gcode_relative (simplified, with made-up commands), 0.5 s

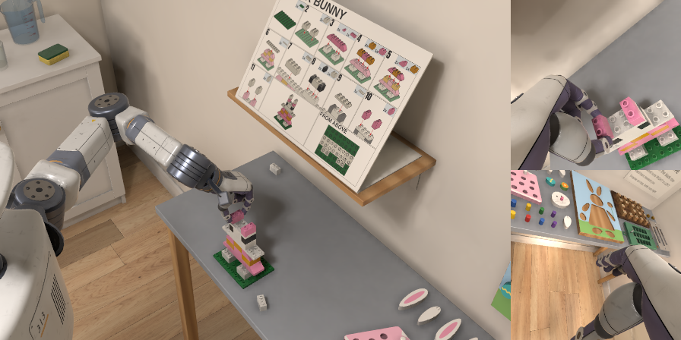R 444 -238 1027, 0 0 -100, 100 0 0, 96, tips 15 -12 123, 21 106 124, 4 106 125, -13 107 122, -28 104 102. L 462 347 958, 0 2 -100, -83 -55 -1, 16, tips 16 -25 124, 17 -65 126, 6 -46 63, -10 -43 56, -22 -42 51. Base. Camera 449 -612 1944, 4 75 -66, 100 -6 0

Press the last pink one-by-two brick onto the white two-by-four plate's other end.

T2 G91 G1 X1.7 Y2.0 Z-7.4 A0.0 B0.0 C0.0 S0.3
